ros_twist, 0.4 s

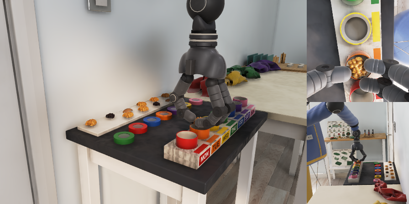R 532 140 60, 0 0 -100, -97 -23 0, 15, tips 0 -21 159, 15 18 161, -15 13 159. Camera 122 525 274, 81 -51 -28, -53 -85 1

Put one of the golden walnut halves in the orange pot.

twist: {linear: {x: 0.000, y: 0.004, z: -0.005}, angular: {x: 0.00, y: 0.00, z: 0.00}}
gripper: {position: 0.021}
thumb: {thumb_x: 0.000, thumb_y: -0.015, thumb_z: 0.005}
index: {index_x: 0.000, index_y: 0.019, index_z: 0.005}
middle: {middle_x: 0.000, middle_y: 0.008, middle_z: 0.000}
